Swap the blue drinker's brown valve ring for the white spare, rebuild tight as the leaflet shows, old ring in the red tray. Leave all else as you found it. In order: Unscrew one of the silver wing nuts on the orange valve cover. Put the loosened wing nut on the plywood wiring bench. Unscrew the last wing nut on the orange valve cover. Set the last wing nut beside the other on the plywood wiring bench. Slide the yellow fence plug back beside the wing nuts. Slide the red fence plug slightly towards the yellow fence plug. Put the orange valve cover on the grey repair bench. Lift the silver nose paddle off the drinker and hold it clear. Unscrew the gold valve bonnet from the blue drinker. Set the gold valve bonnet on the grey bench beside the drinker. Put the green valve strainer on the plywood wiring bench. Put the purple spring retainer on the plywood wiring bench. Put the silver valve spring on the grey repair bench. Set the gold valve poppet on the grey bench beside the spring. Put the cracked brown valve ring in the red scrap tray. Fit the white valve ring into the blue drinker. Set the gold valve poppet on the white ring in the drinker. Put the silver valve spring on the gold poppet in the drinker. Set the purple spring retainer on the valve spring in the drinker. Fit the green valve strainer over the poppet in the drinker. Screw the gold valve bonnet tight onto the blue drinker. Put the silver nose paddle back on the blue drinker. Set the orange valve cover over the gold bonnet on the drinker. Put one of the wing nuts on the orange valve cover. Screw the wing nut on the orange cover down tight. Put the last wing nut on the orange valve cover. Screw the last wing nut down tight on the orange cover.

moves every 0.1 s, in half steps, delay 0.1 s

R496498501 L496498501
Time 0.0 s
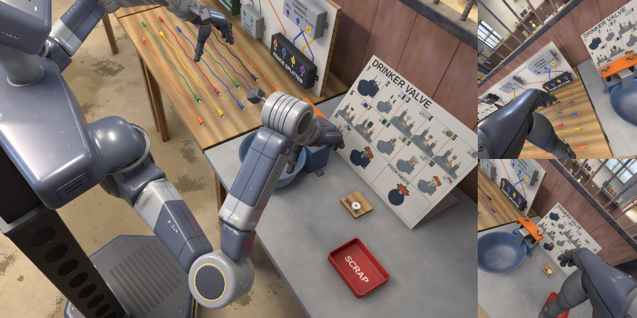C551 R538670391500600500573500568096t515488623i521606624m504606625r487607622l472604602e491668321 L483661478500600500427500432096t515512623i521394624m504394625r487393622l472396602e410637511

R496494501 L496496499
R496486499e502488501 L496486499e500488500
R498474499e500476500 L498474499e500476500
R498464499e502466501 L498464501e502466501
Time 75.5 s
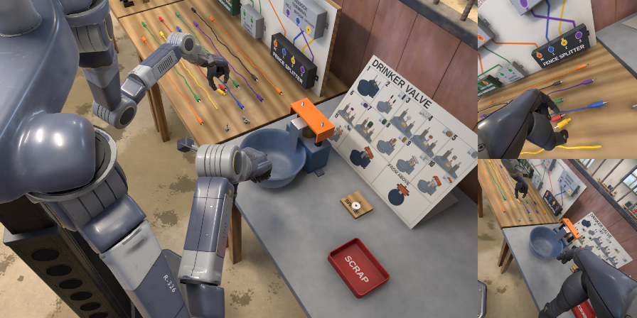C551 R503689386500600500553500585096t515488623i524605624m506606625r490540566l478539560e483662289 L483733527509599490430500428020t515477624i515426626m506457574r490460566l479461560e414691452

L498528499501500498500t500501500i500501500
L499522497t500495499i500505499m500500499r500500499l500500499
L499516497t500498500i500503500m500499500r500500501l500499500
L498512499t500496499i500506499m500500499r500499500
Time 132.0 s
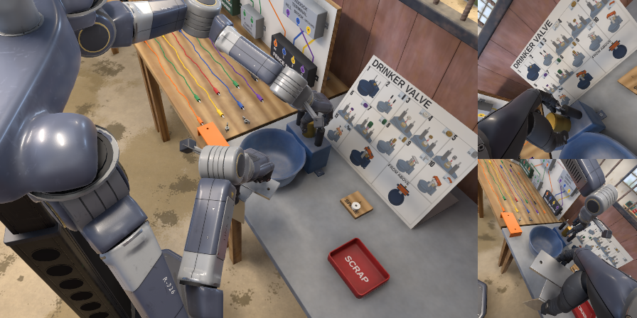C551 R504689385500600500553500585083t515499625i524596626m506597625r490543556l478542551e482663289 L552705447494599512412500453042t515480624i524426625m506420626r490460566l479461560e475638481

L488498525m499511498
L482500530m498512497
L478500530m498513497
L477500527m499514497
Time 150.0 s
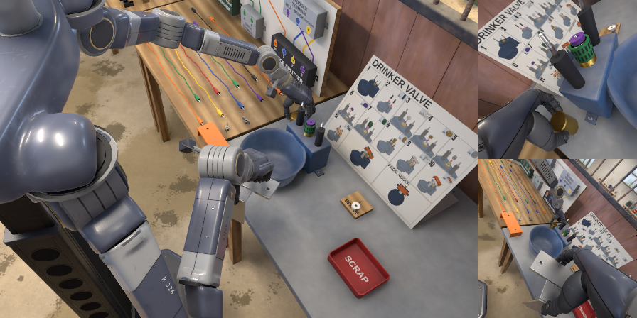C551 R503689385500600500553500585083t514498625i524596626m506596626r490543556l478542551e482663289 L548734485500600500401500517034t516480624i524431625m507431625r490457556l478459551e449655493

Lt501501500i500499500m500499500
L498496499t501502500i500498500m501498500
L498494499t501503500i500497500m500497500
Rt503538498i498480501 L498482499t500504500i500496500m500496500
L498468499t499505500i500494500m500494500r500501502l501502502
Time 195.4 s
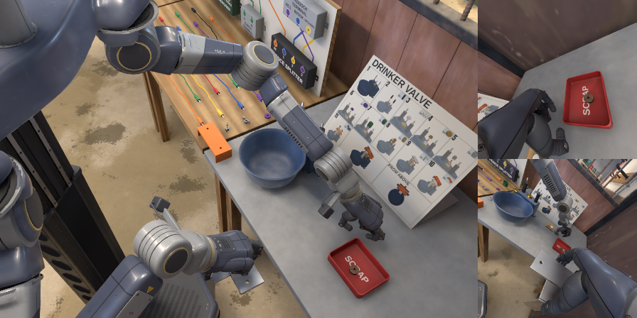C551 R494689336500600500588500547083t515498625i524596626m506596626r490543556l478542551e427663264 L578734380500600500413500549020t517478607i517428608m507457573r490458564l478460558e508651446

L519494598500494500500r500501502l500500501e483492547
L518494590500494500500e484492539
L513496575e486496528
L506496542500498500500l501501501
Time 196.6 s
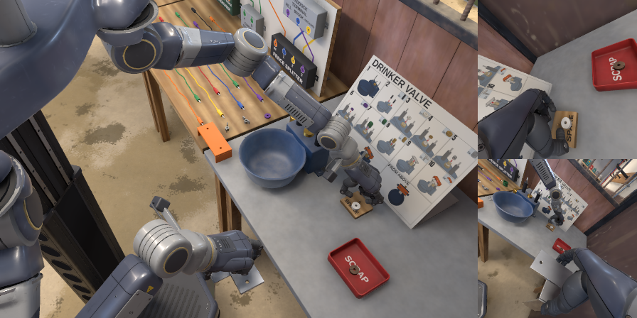C551 R494689336500600500588500547083t515498625i524596626m506596626r490543556l478542551e427663264 L583737404500600500410500544020t517478607i517428608m507457574r490460566l479461560e503650458

L498536498
L498522500
L496514501
L498506500
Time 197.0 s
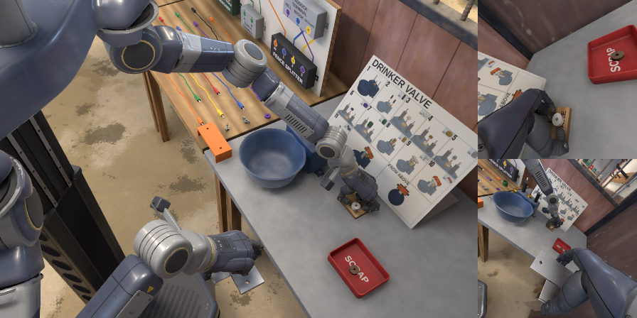C551 R494689336500600500588500547083t515498625i524596626m506596626r490543556l478542551e427663264 L583745404500600500410500544020t517478607i517428608m507457574r490460566l479461560e502656453

hold
hold
Lt500496499i500504500
Lt501495499i501505500
hold
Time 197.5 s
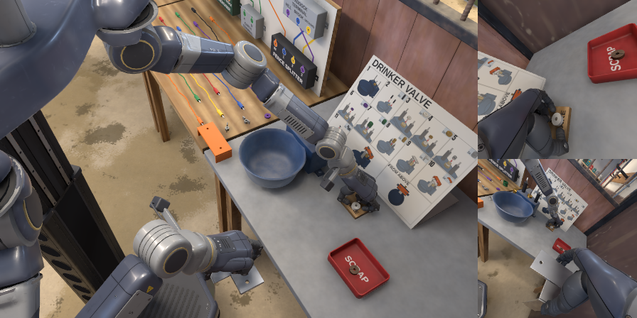C551 R494689336500600500588500547083t515498625i524596626m506596626r490543556l478542551e427663264 L583745404501600500410501544019t517478607i517429607m507457574r490460566l479461560e502656453

Lt500497500i500505500
Li500504501
Li500504501
Lt500498500i500504500
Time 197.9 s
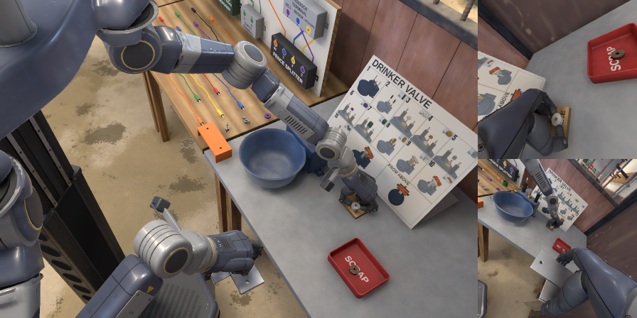C551 R494689336500600500588500547083t515498625i524596626m506596626r490543556l478542551e427663264 L583745404500600500410500544011t517473606i518435607m507457574r490460566l479461560e502656453

Lt500500499i500501500
Lt500497499i500503499m500500499r500500498l500500499
Lt501495498i501505498m500500497r500500497l500500497
L496496501t501494498i501505497l501500497
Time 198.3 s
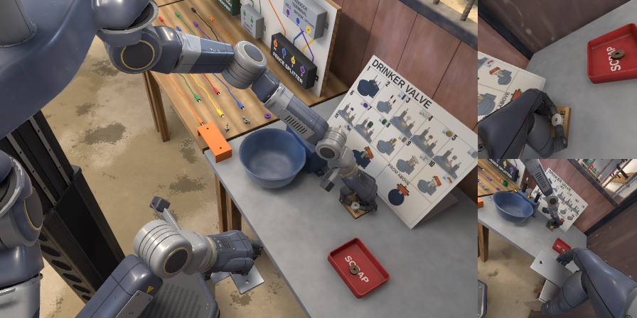C551 R494689336500600500588500547083t515498625i524596626m506596626r490543556l478542551e427663264 L583745404500600500410500544010t517472606i518437607m507457573r490460566l479461559e502656453

L496484501t500493498i501507497m500500497r500500497
L498468500t500494498i501508497m500500497r500500497l501499497e508478513
L498450500m500500497
L498434500m500500497r500500497
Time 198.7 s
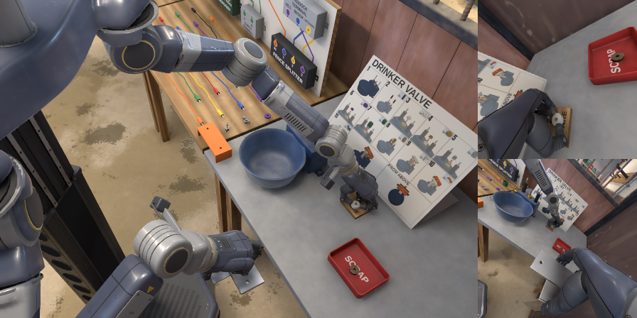C551 R494689336500600500588500547083t515498625i524596626m506596626r490543556l478542551e427663264 L583742404500600500410500544008t518470606i518437608m507457570r490460562l479461556e502654455

L498418500m500500497r500500497l500500498
L498404498e507450531
L498398498m500500497r499499498l500500498e508442529
L498396500e506444525
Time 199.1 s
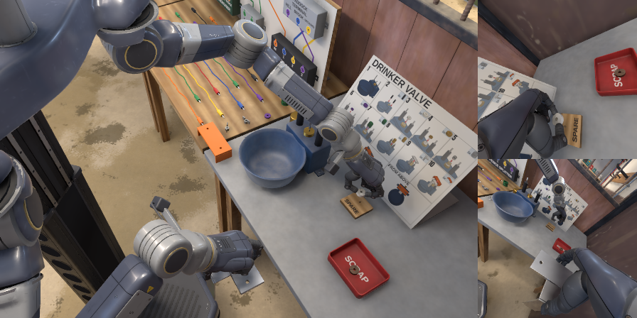C551 R494689336500600500588500547083t515498625i524596626m506596626r490543556l478542551e427663264 L583725404501600500410501544008t518470606i518437608m507457566r491460559l479460553e503645462

L498396500e503448522
L498398498m500499499r500499499l500499499e504450516
L498410500e505454509
L496426499
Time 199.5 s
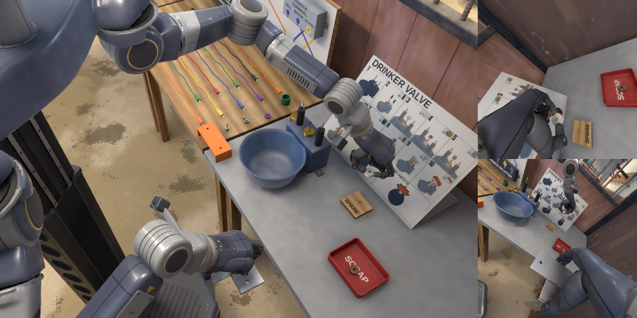C551 R494689336500600500588500547083t515498625i524596626m506596626r490543556l478542551e427664264 L583702404501600500410501544008t518470606i518437608m507456564r490459557l479460552e503633468

L496458499m500499499r500499499l500499499
L498486500
hold
hold
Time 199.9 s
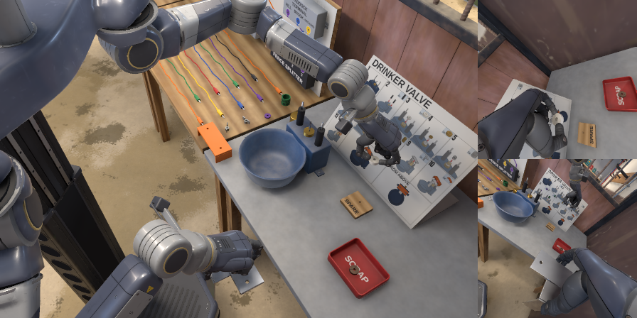C551 R494689336500600500588500547083t515498625i524596626m506596626r490543556l478542551e427663264 L583692404500600500410500544009t518470606i518437608m507455563r490458556l478458551e503628470

B500500501
B500500508
B500501520
B500501534
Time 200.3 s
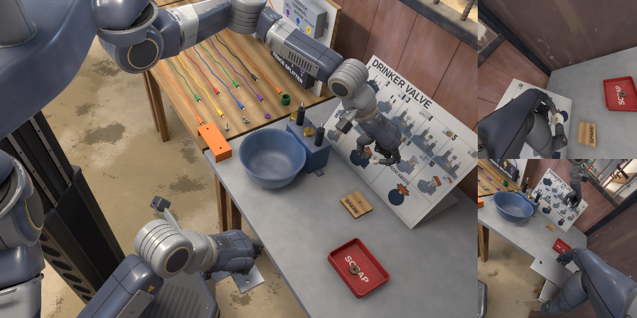C551 R494689337500600500588500548083t515498625i524596626m506596626r490543556l478542551e428663264 L582692405500600500410500544009t518470606i518437608m507455563r490458556l478458551e502628470

B500501547
B501502558
B501502566
B501502570
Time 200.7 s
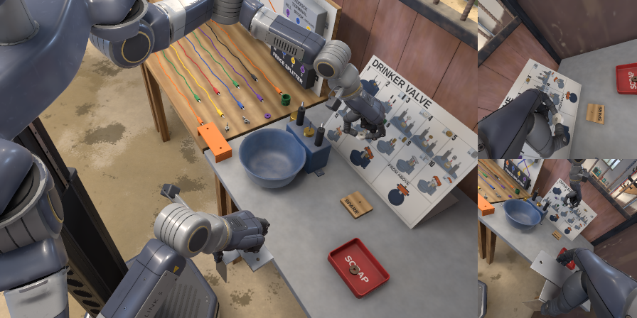C551 R499689349500600500580500560083t515498625i524596626m506596626r490543556l478542551e443663268 L577692429500600500405500531009t518470606i518437608m507455563r490458556l478458551e489628482

B500502572
B500503570
Rt503539498i500480501m499482498 B500502566
B501502559
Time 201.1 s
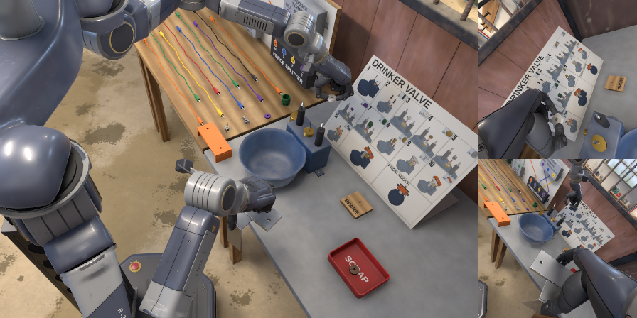C551 R504689370500600500565500576083t515498625i524596626m506596626r490543556l478542551e467663279 L563693465500600500400500510009t518470606i518437608m507455563r490458556l478458551e465628498

Lt499495498i502509496r499499500 B501501549
B500501537
B500501523
B500501510
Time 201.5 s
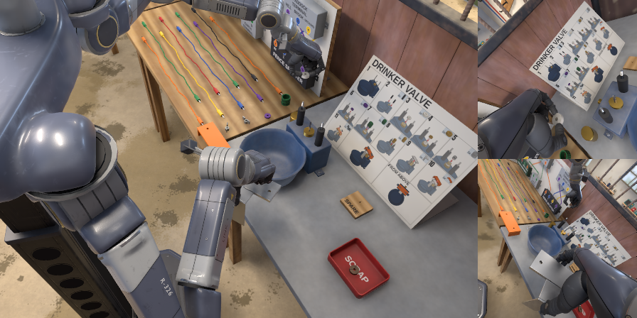C551 R504689385500600500553500585083t516498625i524596626m505596625r490543556l478542551e482663289 L548693488500600500400500494009t518470606i518437608m507455563r490457556l478458551e446628505

hold
hold
L503502467500506500500
L507506434500514500500
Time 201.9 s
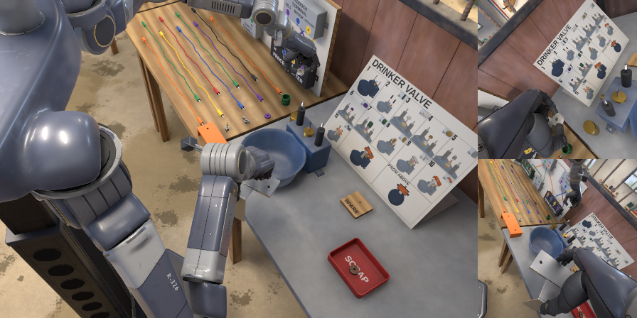C551 R504689387500600500552500586083t516498625i524596626m505596625r490543556l478542551e483663290 L546692490500600500400500493009t518470607i518437608m507455563r489457556l478458551e444628506

L512508412500520500500e535506484
L514508402500522500500e542502480
Rt501539498 L513508398500522500500e546506476
L512512401500522500500e545510473
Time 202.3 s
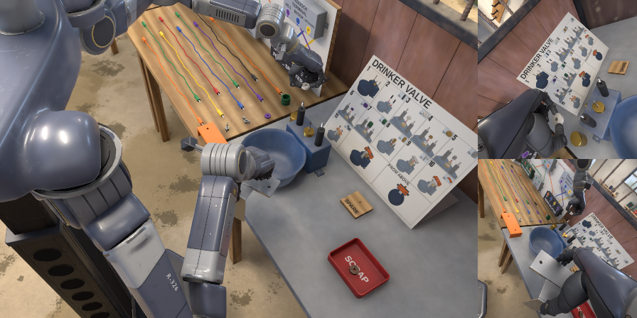C551 R504689387500600500552500586083t516498625i524596626m505596625r490543556l478542551e483663290 L549694473500600500400500506009t518470607i518437608m507455563r489457556l478458551e451629503

L509528419500518500500e539518473
L506546442500512500500e529526475
L501550470500506500500
L497544490
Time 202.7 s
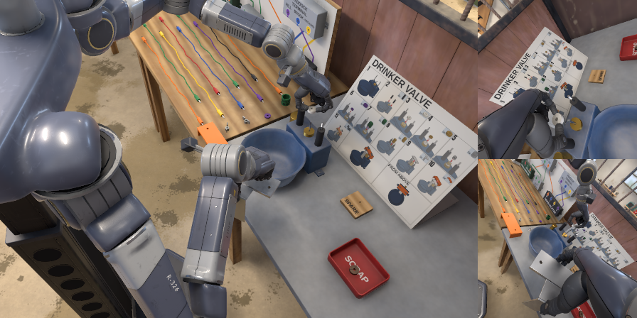C551 R504689387500600500552500586083t516498625i524596626m505596625r490543556l478542551e483663290 L552701455500600500402500519009t518470607i518437608m507455563r489457556l478458551e459632498

L496526500
Rt500539498
L497498501
hold
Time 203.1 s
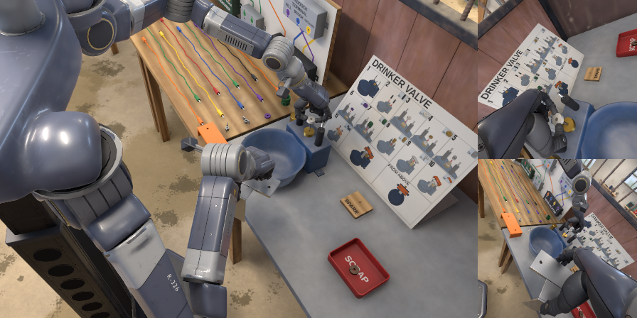C551 R504689387500600500552500586083t516498625i524596626m505596625r490543556l478542551e483663290 L552707454500600500402500520009t518470607i518437608m507455563r489457556l478458551e460636496

hold
L500500500
L499504502
L499506502
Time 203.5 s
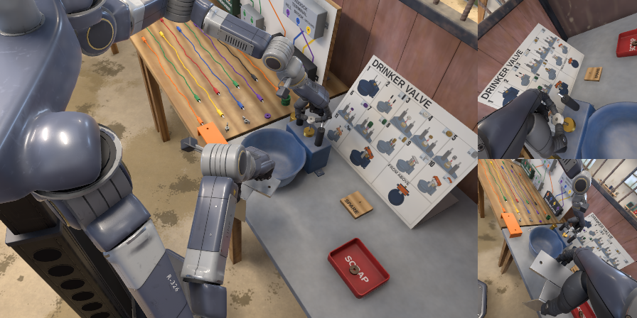C551 R504689387500600500552500586083t515498625i524596626m505596625r490543556l478542551e483663290 L552707454500600500402500520009t518470607i518437608m507455563r489457556l478458551e460636496

L497506501
L496506499
L496506499
hold
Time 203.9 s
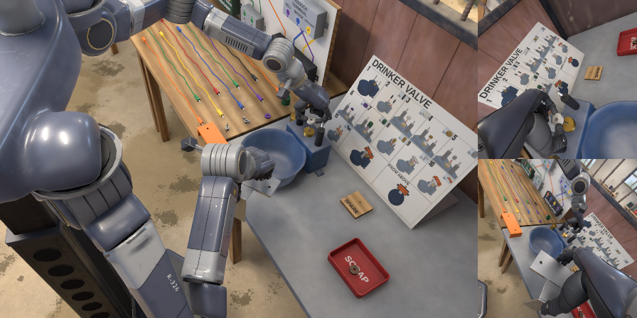C551 R504689387500600500552500586083t515498625i524596626m505596625r490543556l478542551e483663290 L552709455500600500402500520009t518470607i518437608m507455563r489457556l478458551e460637496

hold
L497500497
hold
hold
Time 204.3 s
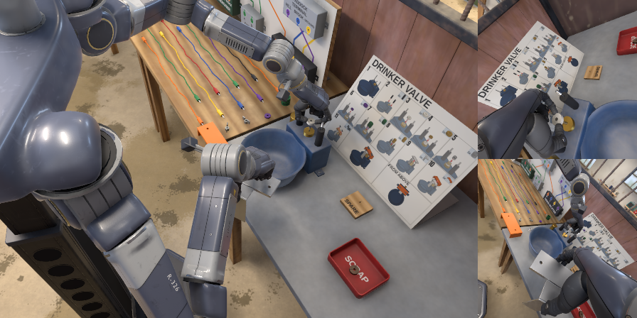C551 R504689387500600500552500586083t515498625i524596626m505596625r490543556l478542551e483663290 L552710455500600500402500520009t517470607i518437608m507455563r489457556l478458551e460637496

L499508497
L499520497
L496524499
L496524499
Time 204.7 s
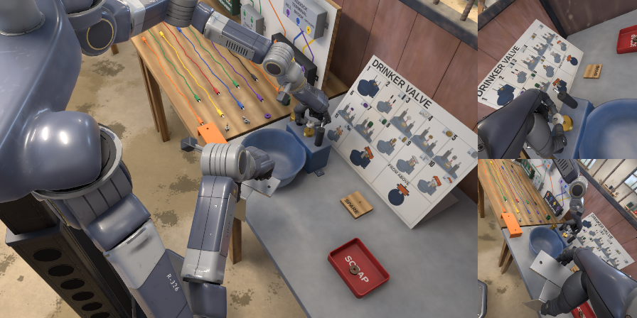C551 R504689387500600500552500586083t515498625i524596626m505596625r490543556l478542551e483663290 L552713455500600500402500520009t517470607i518437608m507455563r489457556l478458551e460639495

L496524499e505508493
L496522499
L497512497
hold
